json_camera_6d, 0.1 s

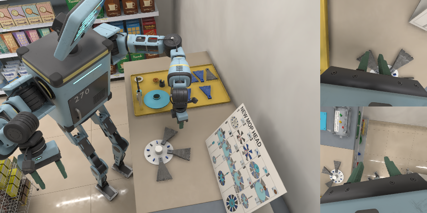R -346 236 790, 22 85 47, -86 40 -32, 60. L 105 92 1275, 6 69 72, 25 69 -68, 26. Base. Camera 1073, -5 -69 -73
{"right": {"position": [-0.346, 0.236, 0.790], "rotation": [0.457, 0.336, -0.824, -0.862, 0.397, -0.316], "gripper": 0.060}, "left": {"position": [0.105, 0.092, 1.275], "rotation": [0.967, -0.222, 0.126, 0.247, 0.691, -0.679], "gripper": 0.026}, "base": [0.000, 0.000, 0.000]}

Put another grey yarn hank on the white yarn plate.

{"right": {"position": [-0.346, 0.236, 0.789], "rotation": [0.457, 0.336, -0.824, -0.862, 0.396, -0.316], "gripper": 0.060}, "left": {"position": [0.130, 0.049, 1.314], "rotation": [0.916, -0.328, 0.230, 0.395, 0.649, -0.650], "gripper": 0.026}, "base": [0.000, 0.000, 0.000]}
